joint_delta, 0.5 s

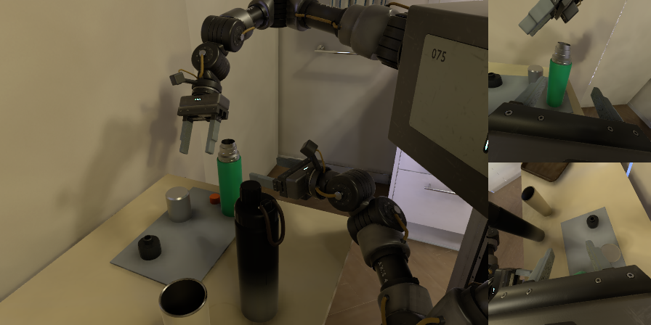R joints 110 61 -115 113 -38 14 -81, 537 -263 221, 27 60 -75, 79 -59 -19, 61. L joints 31 -4 -92 109 41 -44 -170, 378 -241 156, 60 -79 -14, -80 -61 -1, 87. Torso joints 670. Base. Camera 541 475 580, -13 -87 -48, -98 17 -4

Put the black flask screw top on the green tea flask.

R450164446208344526759510 L501500500502499499500500 B500500500
